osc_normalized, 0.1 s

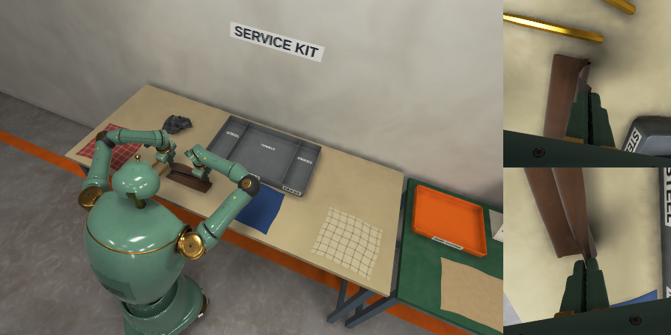R 501 -79 106, 18 0 -98, 98 -2 18, 2. L 504 121 116, 19 1 -98, 98 -2 19, 2. Base. Camera -242 -561 1287, 59 19 -78, 38 -92 7

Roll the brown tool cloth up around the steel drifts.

[-0.051, -0.001, -0.025, -0.007, -0.028, -0.003, 0.93, -0.061, 0.002, -0.029, -0.010, -0.030, -0.002, 1.00, 0.000, 0.000, 0.000]
